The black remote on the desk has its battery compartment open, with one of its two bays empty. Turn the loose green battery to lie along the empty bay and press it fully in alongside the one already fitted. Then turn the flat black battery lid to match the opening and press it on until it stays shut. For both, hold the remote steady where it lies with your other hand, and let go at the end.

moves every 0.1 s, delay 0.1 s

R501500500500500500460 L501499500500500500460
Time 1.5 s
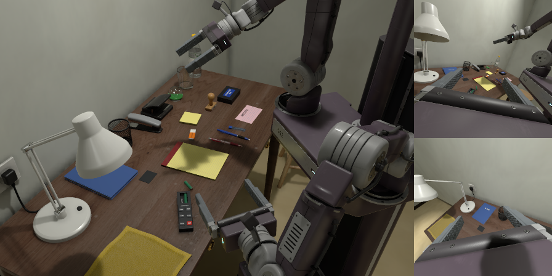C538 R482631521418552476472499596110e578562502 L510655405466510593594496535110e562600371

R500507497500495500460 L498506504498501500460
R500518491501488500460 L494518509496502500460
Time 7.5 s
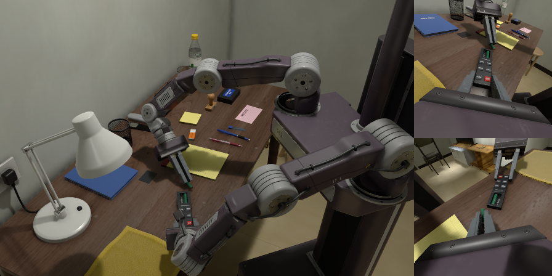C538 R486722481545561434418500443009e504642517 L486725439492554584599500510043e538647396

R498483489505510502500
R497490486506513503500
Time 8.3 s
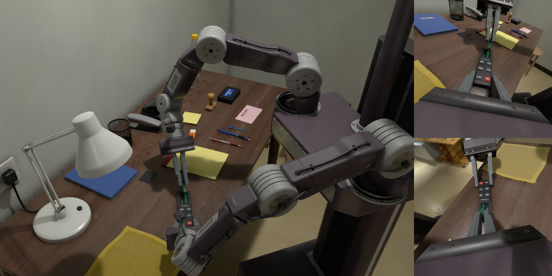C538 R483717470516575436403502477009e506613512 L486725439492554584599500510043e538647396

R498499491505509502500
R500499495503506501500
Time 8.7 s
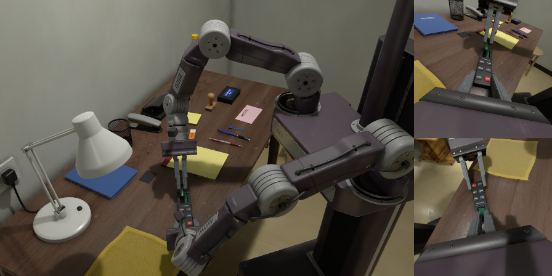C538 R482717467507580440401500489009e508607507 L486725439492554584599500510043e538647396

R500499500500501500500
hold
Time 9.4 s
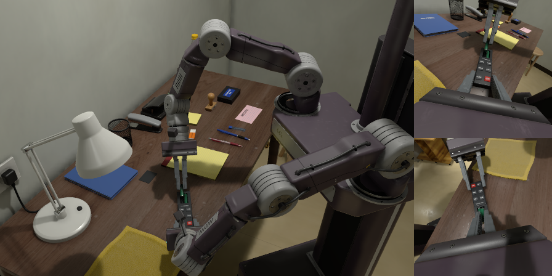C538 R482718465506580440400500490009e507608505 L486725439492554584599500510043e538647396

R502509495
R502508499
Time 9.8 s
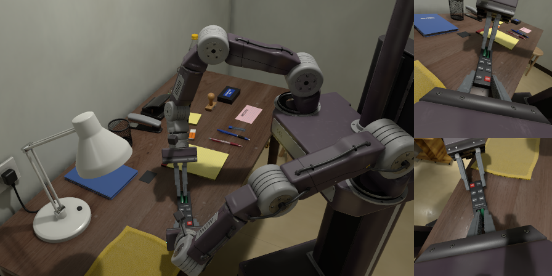C538 R482722464506580440401500490009e506611505 L486725439492554584599500510043e538647396

hold
hold
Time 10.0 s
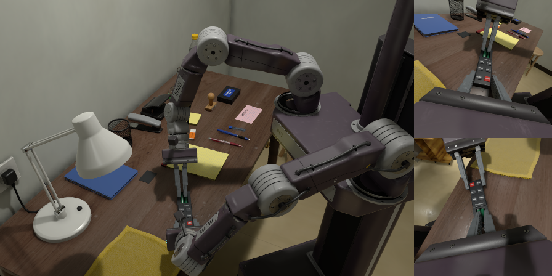C538 R482722464506580440401500490009e506611505 L486725439491554584599500510043e538647396

R500501500500500500510
R500501500500500500508
hold
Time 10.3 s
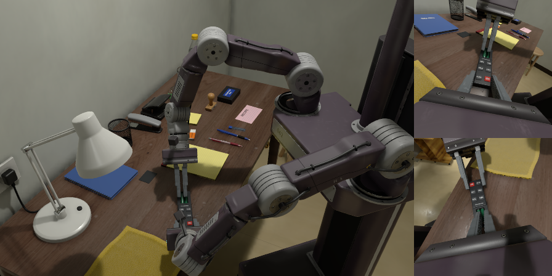C538 R482722464506580440400500490009e506611505 L486725439491554584599500510043e538647396

hold
R500500501
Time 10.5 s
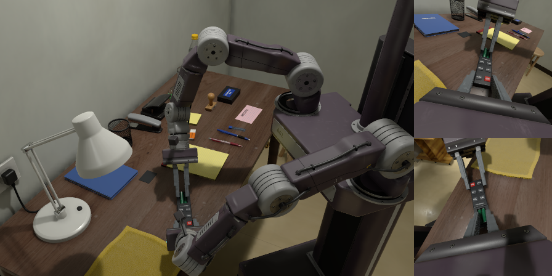C538 R482722463506580440400500490017e506611505 L486725439491554584599500511043e538647396

R500494505
R498489510
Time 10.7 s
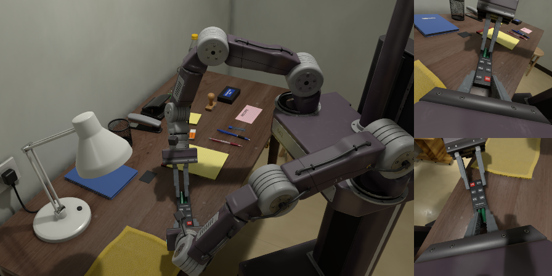C538 R482722464506580440401500490017e506610505 L486725439491554584599500511043e538647396

R494490510
R492497506
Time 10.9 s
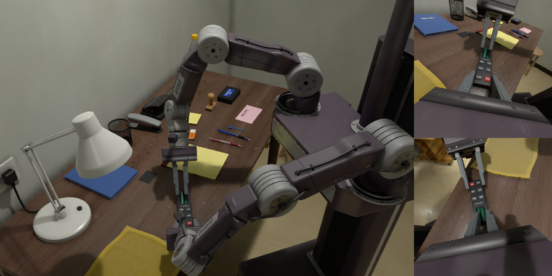C538 R481721465506580440400500490017e507609506 L486725439492554584599500510043e538647396

R494504502
R498508499
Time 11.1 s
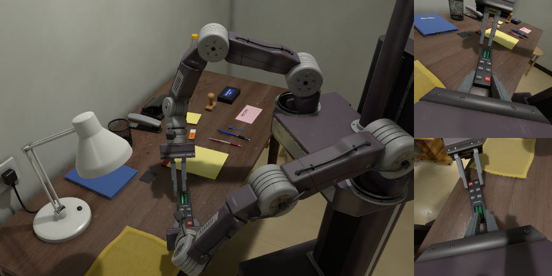C538 R479720467506580440400500490017e506610507 L486725439492554584599500510043e538647396

R501508497
R501506496
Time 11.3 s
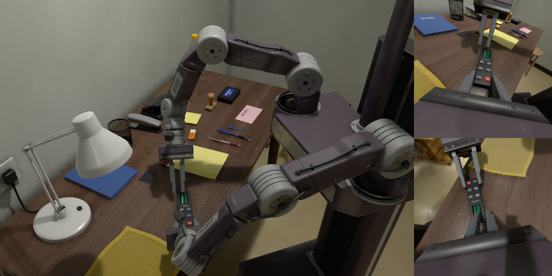C538 R479721467506580440400500490017e506611507 L486725439492554584599500510043e538647396

R502500494
R502495492
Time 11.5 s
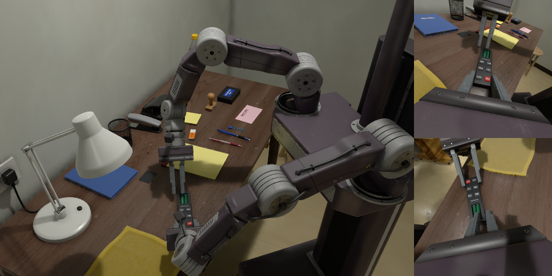C538 R479722467506580440401500490017e506612507 L486725438491554584599500510043e538647396

R502498491
R502503493
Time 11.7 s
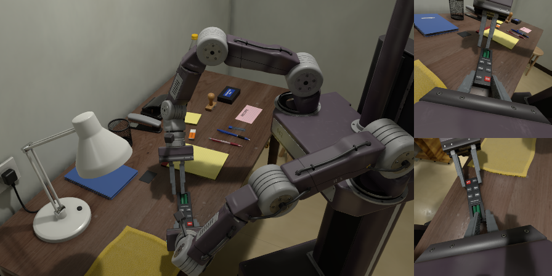C538 R479722465506580440401500490017e506611505 L486725438492554584599500510044e538647396

R501508497
R501509499
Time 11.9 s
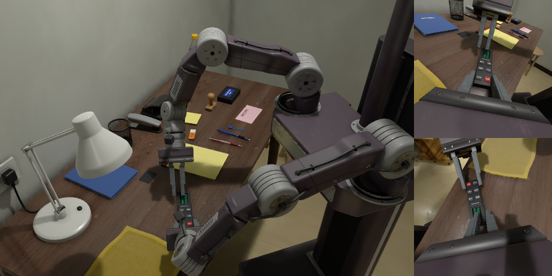C538 R479722464506580440401500490017e506612505 L486725439492554584599500510043e538647396

R501506500
R501506500
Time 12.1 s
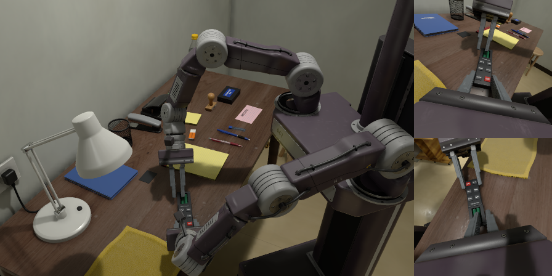C538 R479723464506580440400500490017e505613505 L486725439491554584599500510043e538647396

hold
hold
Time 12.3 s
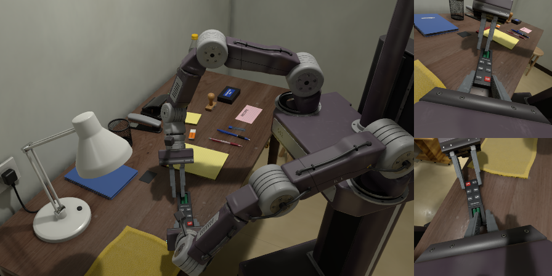C538 R479723464506579440400500490017e505613505 L486725439491554584599500511043e538647396

R502500496
R502495491
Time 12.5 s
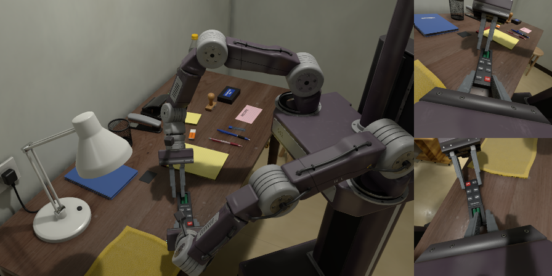C538 R479723464506579439400500490017e505614505 L486725439491554584599500511043e538647396

R503495484
R502498483
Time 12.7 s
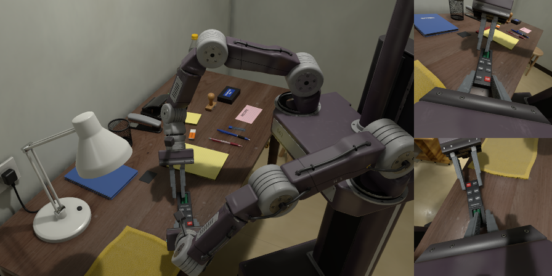C538 R479723462506580440400500490017e506612503 L486725439492554584599500510043e538647396

R503504489
R502508496
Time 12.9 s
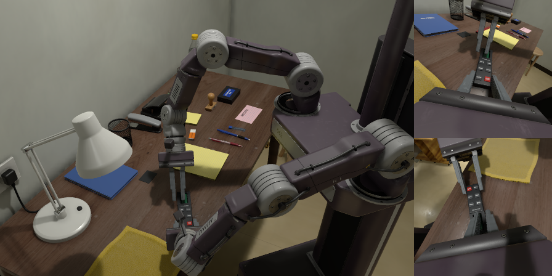C538 R480723458506580440401500490017e506612501 L486725439492554584599500510043e538646396

R501506500
hold
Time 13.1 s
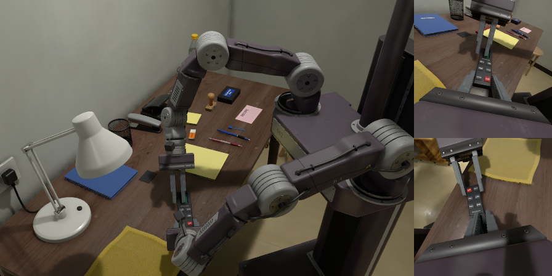C538 R480723458506580440400500490017e506613501 L486725439492554584599500510043e538647396

hold
R500493500
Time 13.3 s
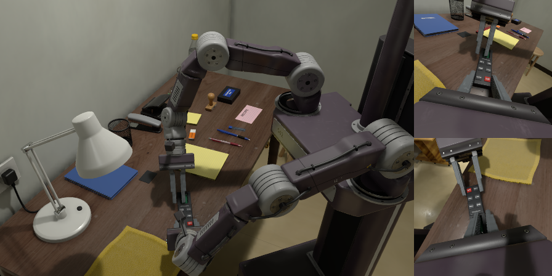C538 R480723458506579440400500490017e506613501 L486725439491554584599500511043e538647396

R498482503501500501534
R490478514498505501500
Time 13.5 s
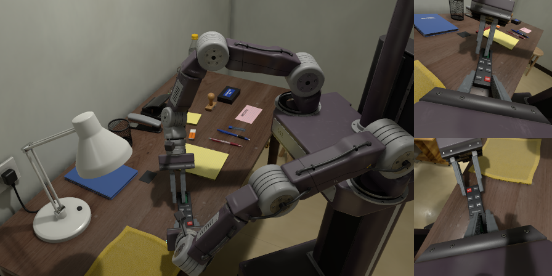C538 R480722458506580440400500490017e507610501 L486725439492554584599500510043e538647396

R482483528495511501500
R475492538493515501500
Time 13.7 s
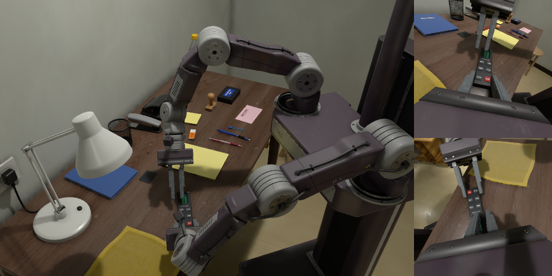C538 R477717461503579438400500495032e507608506 L486725439492554584599500510043e538646396

R471499542492517502500
R470502543492518502500
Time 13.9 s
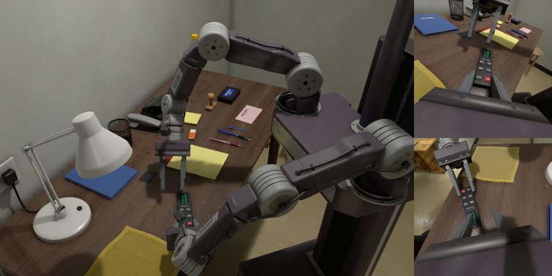C538 R471716470495575434400499506051e507611514 L486725439492554584599500510043e538646396

R470502543492518502500
R471501542493517501500
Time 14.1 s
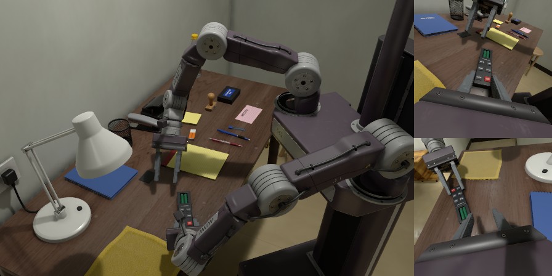C538 R465717479485571431402498519051e507614521 L486725439492554584599500510043e538647396

R473501541493517501500
R478501533495514501500
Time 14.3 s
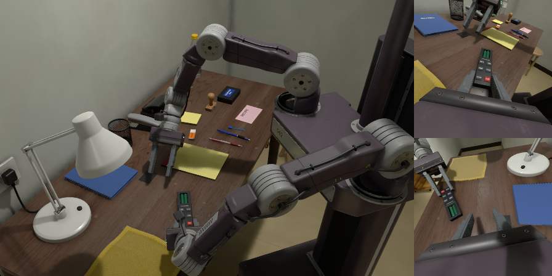C538 R459717488477567430405499531051e508618527 L486725439492554584599500510043e538647396

R484501523496510502500
R491500513498506501500
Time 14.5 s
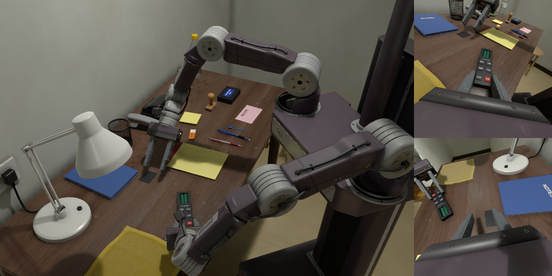C538 R455718493471565429408500538051e508620529 L486725439492554584599500510043e538647396

R496499506
hold
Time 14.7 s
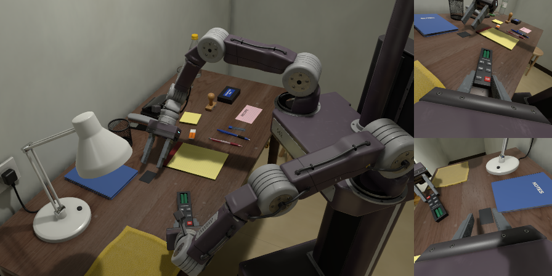C538 R453718496467563430409500542051e508622531 L486725439492554584599500510043e538647396

hold
R501500500500501501500
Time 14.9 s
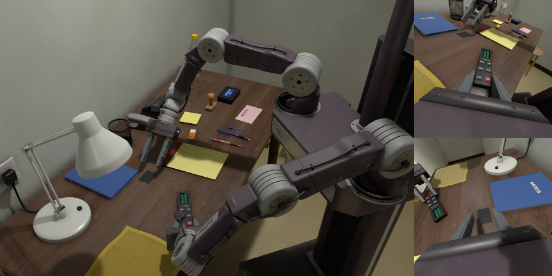C538 R452718497467563430410500543051e509622532 L486725439492554584599500510043e538647396

hold
R502499499500500500500
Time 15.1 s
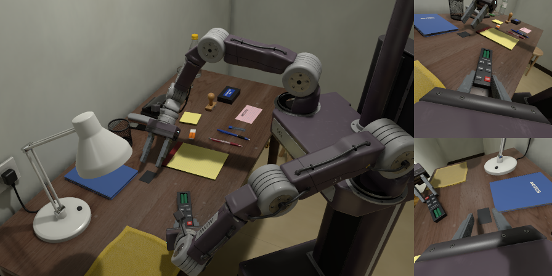C538 R452718497466563430410500544051e509622532 L486725439492554584599500510043e538647396

hold
hold
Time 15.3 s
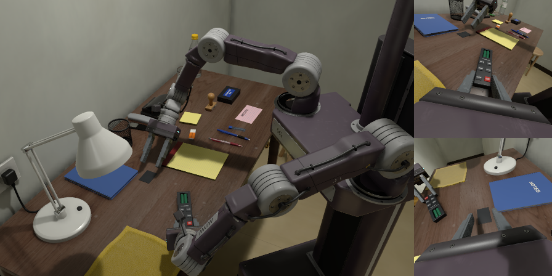C538 R452718497466563430410500543051e509622532 L486725439492554584599500510043e538647396

R498506493
R495512487
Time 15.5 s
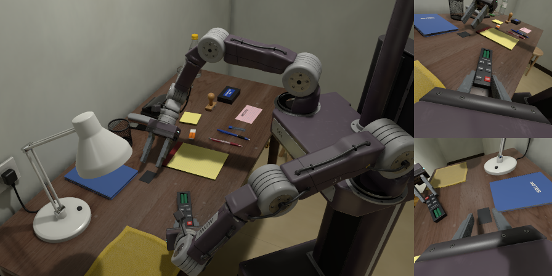C538 R452718497466563430410500543051e508623531 L486725439492554584599500510043e538647396

R495514485
R496512488
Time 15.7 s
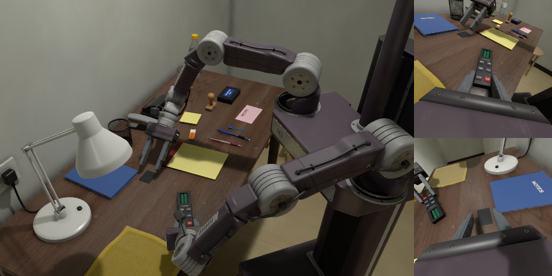C538 R451721494467563430410500543051e507626529 L486725439492554584599500510043e538647396

R498511493
R499509496
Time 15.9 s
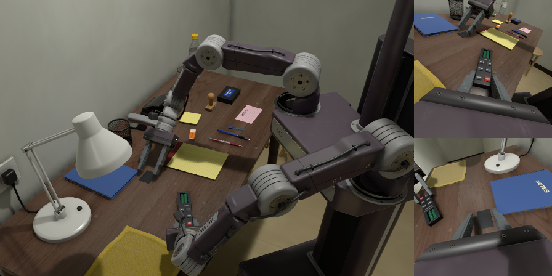C538 R450723492467563430410500543051e507627528 L486725439492554584599500510043e538647396

R500505498
hold
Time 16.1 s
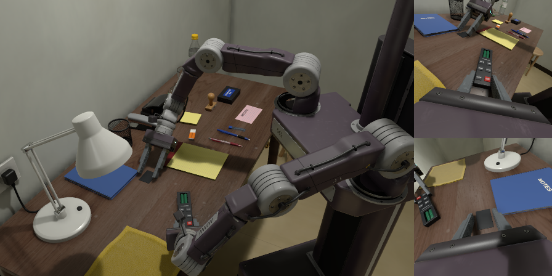C538 R450726491467563430410500543051e506630528 L486725439492554584599500510043e538647396

hold
R501501500500500500487 L501499500
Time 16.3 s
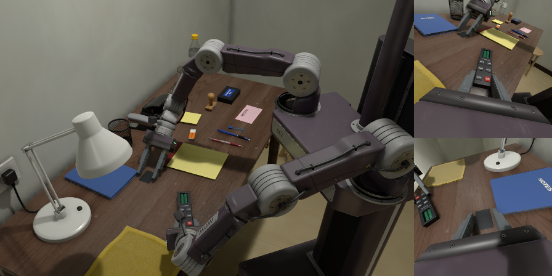C538 R450726491466563430410500543051e506630528 L486725439492554584599500510043e538647396

hold
hold
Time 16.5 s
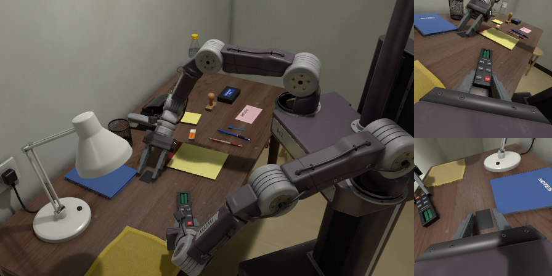C538 R449726491466562430410500543042e506630528 L486725439492554584599500510043e538647396

R502501499
hold
R502501499501500500495
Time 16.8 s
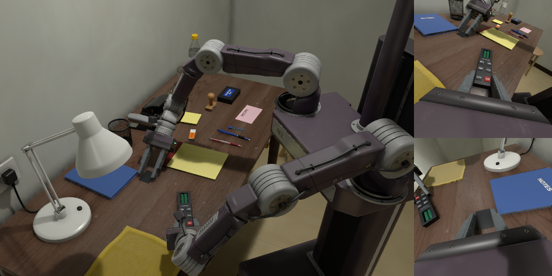C538 R449726491466562430410500543042e506630528 L486725439492554584599500510043e538647396

hold
hold
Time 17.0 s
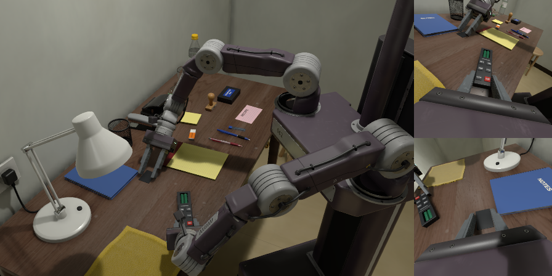C538 R449726491466563430410500543042e506630528 L486725439492554584599500510043e538647396

R503487498
R505475496500499500500
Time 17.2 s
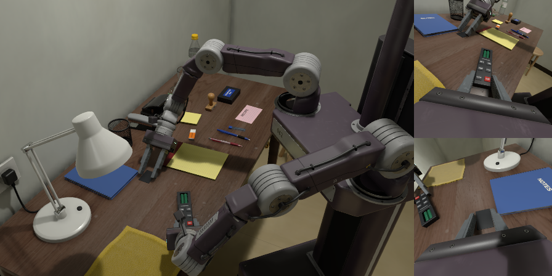C538 R450726491466563430410500543042e506630528 L486725439492554584599500510043e538647396

R516473489500493500500
R529482480500486500500
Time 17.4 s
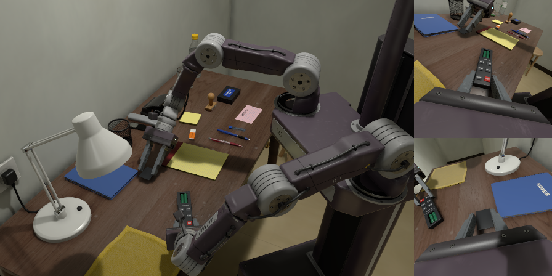C538 R452719489468563429409500540042e507622527 L486725439492554584599500510043e538647396

R538490474500482500500
R541496471500480499500
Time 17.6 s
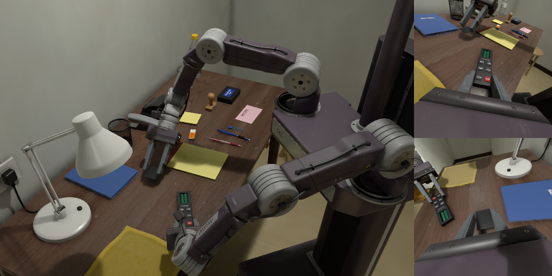C538 R457717485474563427405499532042e507620526 L486725439492554584599500510043e538647396

R543498470499479499500
R543499471499479500500
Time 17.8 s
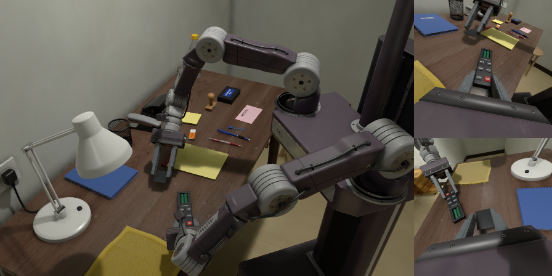C538 R468717478488563423401500515042e506618522 L486725439492554584599500510043e538647396

R540499474500481500500
R535499477500484500500
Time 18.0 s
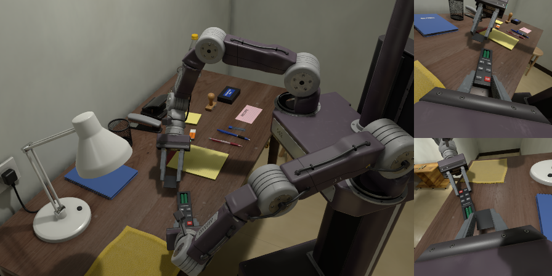C538 R474717474496563422400499504042e506617521 L486725439492554584599499510043e538647396

R525499485500489499500
R514499492500493500500
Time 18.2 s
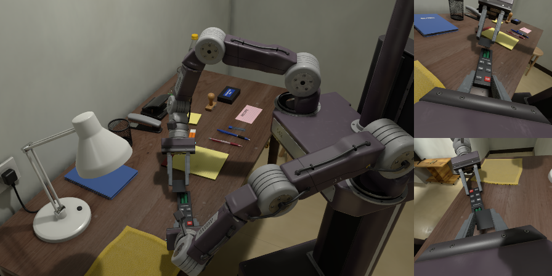C538 R480717469504563423400499494042e506616518 L486725439492554584599500510043e538647396

R507499496
hold
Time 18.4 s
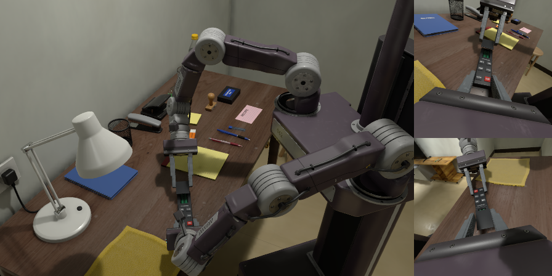C538 R483717468507563423401500490042e506616516 L486725439492554584599500510043e538647396

hold
hold
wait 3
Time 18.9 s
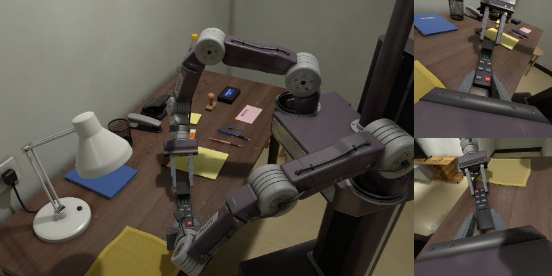C538 R483717468508563423401500490042e506616516 L486725439492554584599500510043e538647396

hold
R501500499
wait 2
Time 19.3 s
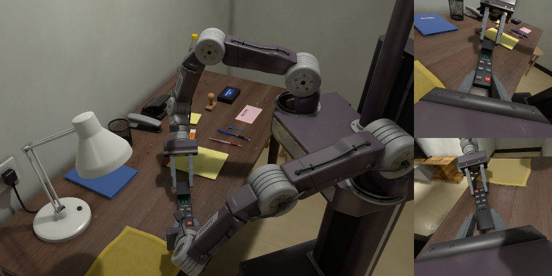C538 R483717468508563423401500490042e505616516 L486725439492554584599500510043e538647396

R501499500
hold
R502501496
R503505488
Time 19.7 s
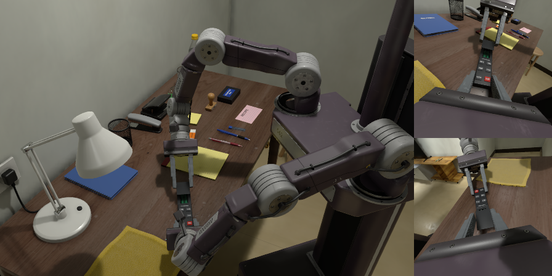C538 R483717467507563423401500490042e505616516 L486725439492554584599500510043e538647396

R503507485500500499500
R503508488
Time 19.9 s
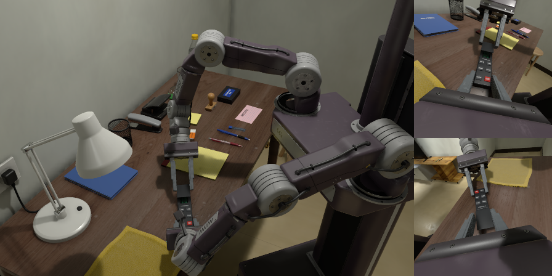C538 R483718465508563423401500490042e505617515 L486725439492554584599500510043e538647396

R502507494
R502507498
